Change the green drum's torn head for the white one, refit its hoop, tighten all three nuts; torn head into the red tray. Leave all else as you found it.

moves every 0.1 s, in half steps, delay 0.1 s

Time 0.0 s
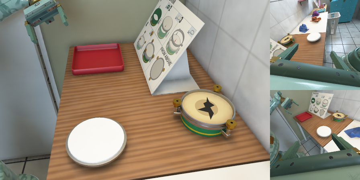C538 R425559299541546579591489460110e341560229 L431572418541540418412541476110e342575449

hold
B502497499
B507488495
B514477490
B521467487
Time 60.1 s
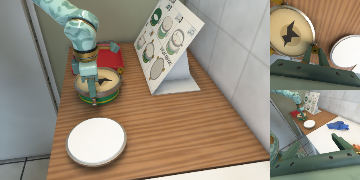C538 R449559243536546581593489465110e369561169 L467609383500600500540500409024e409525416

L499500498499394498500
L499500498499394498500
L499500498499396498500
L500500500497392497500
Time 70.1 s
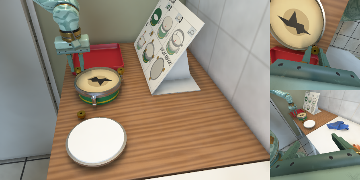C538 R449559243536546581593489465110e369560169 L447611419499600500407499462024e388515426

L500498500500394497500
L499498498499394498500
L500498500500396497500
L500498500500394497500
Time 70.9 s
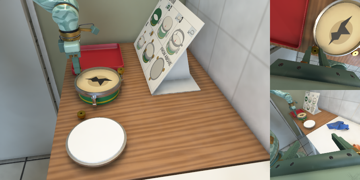C538 R449559243536546581593489465110e369560169 L447611419500600500542500409024e387516426

L500498500499396498500
L500498500499396498500
L500498500499392498500
L500498500499394498500
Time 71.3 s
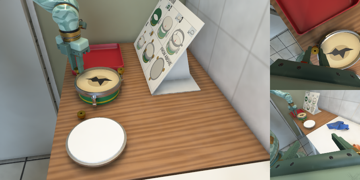C538 R449559243536546581593489465110e369560169 L448610419500600500594500467024e387516426

L499498498499394498500
L499498498499394498500
L499498498499394498500
L500498500499396498500
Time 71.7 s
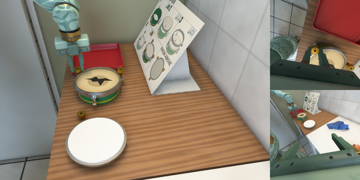C538 R449559243536546581593489465110e369560169 L447610419499600500589501545024e387516426

L500498500500394497500
L500498500500394497500e501494502
L500498500500418497500
L500498500500462497500
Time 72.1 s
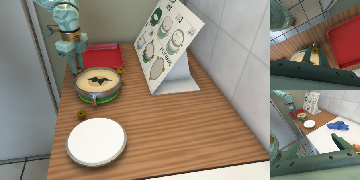C538 R449559243536546581593489465110e369560169 L447610419500600500536500593024e387516426

hold
hold
L500498500500500500512
hold
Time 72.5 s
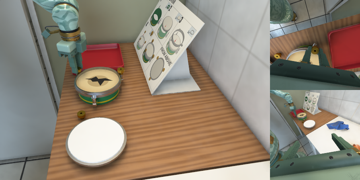C538 R449559243536546581593489465110e369560169 L447610419500600500532500595036e387516426

L500498500500508500500
L500500500500544500500
L500500500500584500500
L500500500503604500500
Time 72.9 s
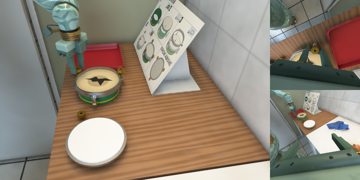C538 R449559243536546581593489465110e369560169 L448610419500600499561500580036e387516426

L500500500503606500500
L499500498501604502500
L497500500501604502500
L500498500501606502500
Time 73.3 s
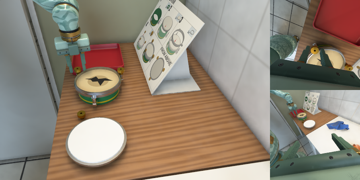C538 R449559243536546581593489465110e369560169 L447610419500600500599500511036e387516426

L500498500500608500500
L500500500500606500500
L500500500501606502500
L500498500501606502500
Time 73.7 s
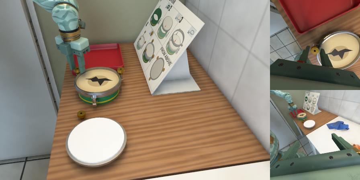C538 R449559243536546581593489465110e369560169 L448610419500600500577500436036e387516426

L500498500501606502500
L498500501500604500500
L499500498500606500500e504494502
L500498500501604502500
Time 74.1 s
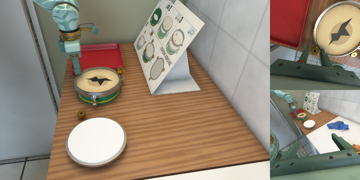C538 R449559243536546581593489465110e369560169 L447610419500600500507500400036e387515426

L500498500501606502500
L497500500501606502500
L500500500500606500500
L500500500500604500500
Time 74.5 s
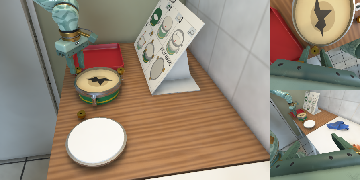C538 R449559243536546581593489465110e369560169 L447610419500600500433500426036e388515426

L500498500501606502500
L500498500501606502500
L500500500501606502500
L498500501501606502500
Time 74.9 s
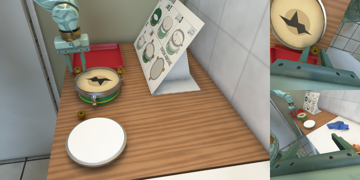C538 R449559243536546581593489465110e369560169 L448610419500600500400500497036e387515426

L500500500501606502500
L500498500500604500500
L500498500500598500500
L500500500501560502500
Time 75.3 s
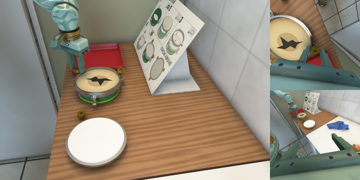C538 R449559243536546581593489465110e369560169 L448610419501600500427500568036e387515426

L500500500501522502500
hold
hold
L497500500500500500479
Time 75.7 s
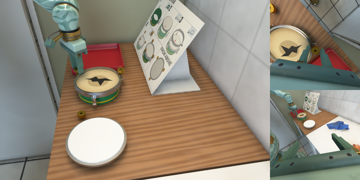C538 R449559243536546581593489465110e369560169 L448610419500600500434500575036e387515426

hold
hold
hold
L500498500500492500500
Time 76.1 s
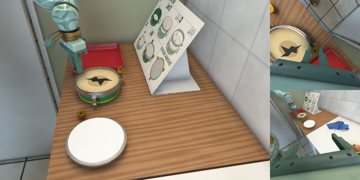C538 R449559243536546581593489465110e369560169 L447610419500600501434500575024e387515426

L500498500499454498500
L500498500499414498500
L500498500499398498500
L500498500499394498500
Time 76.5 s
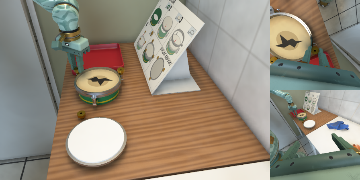C538 R449559243536546581593489465110e369560169 L447610419499600501405499532024e387516426

L502498499497392497500e504494502
L502498499497394497500
L502498499500394497500
L499498498500394497500
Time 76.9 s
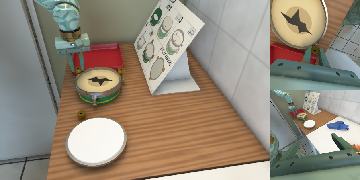C538 R449559243536546581593489465110e369560169 L448610419499600500412500453024e388515426

L499498498500394497500
L500498500500396497500
L500498500499396498500
L500498500499394498500
